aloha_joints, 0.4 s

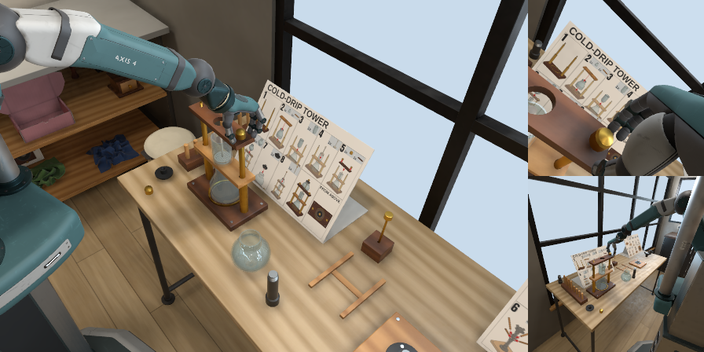R joints -70 29 96 17 0, 259 590 313, 0 0 -100, 35 94 0, 38, tips 15 19 125, 21 73 125, 4 72 125. Torso joints 677. Base. Camera 780 -75 993, -41 59 -70, 82 57 0
[-1.220, 0.511, 1.683, 0.302, 0.006, 0.40, 0.015, 0.019, 0.125, 0.021, 0.073, 0.125, 0.004, 0.072, 0.125, 0.677, 0.000, 0.000, 0.000]

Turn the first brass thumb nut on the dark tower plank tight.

[-1.259, 0.473, 1.745, 0.282, -0.001, 0.40, 0.015, 0.019, 0.125, 0.021, 0.073, 0.125, 0.004, 0.074, 0.125, 0.677, 0.000, 0.000, 0.000]
